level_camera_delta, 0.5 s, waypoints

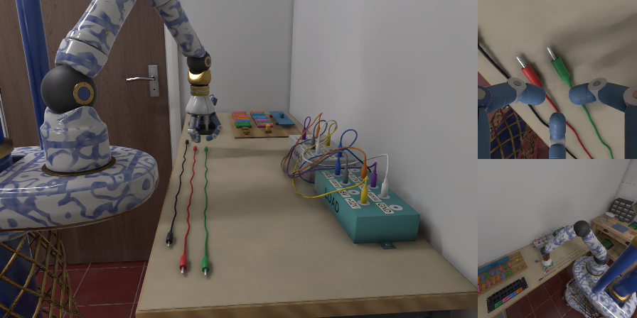R -122 326 1195, 0 100 -1, 59 0 -81, 27, tips 0 -22 132, 19 11 133, -19 11 133. Base. Camera 1215, 0 31 95, 100 0 0

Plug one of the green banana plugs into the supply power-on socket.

R511537517500503499499i500500500m500500500 B500500500
